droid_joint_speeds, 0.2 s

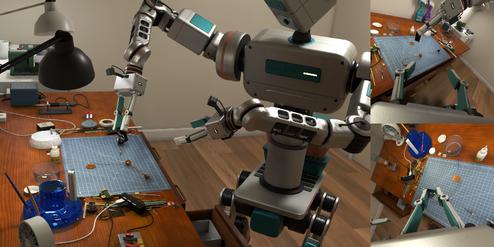R joints -22 122 23 107 -92 42 41, 666 -433 162, 54 14 -83, -20 -94 -28, 25. L joints 85 4 -70 70 -88 64 -51, 597 -216 172, -15 -87 -48, -97 3 24, 100. Torso joints 189. Camera 1902 394 745, -85 -40 -35, -45 89 8

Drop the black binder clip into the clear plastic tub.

[-0.43, 0.24, 0.09, -0.60, -0.11, -0.28, 0.41, 1.00, 0.00, 0.00, 0.00, 0.00, 0.00, 0.00, 0.00, 0.31, 0.000]
